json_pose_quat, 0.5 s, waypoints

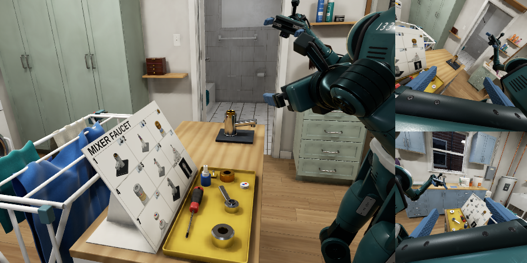R 362 -237 491, 30 95 -7, 90 -26 35, 110. L 339 282 382, 34 -92 -19, -86 -39 33, 110. Base. Camera 388 886 508, 24 -90 -36, -97 -25 -3
{"right": {"position": [0.362, -0.237, 0.491], "rotation": [0.298, -0.504, -0.529, -0.614], "gripper": 0.110}, "left": {"position": [0.339, 0.282, 0.382], "rotation": [0.447, 0.701, -0.326, 0.450], "gripper": 0.110}, "base": [0.000, 0.000, 0.000]}

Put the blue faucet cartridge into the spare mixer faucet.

{"right": {"position": [0.362, -0.236, 0.491]}, "left": {"position": [0.339, 0.283, 0.382], "rotation": [0.448, 0.700, -0.326, 0.451]}, "base": [0.022, 0.079, 0.003]}
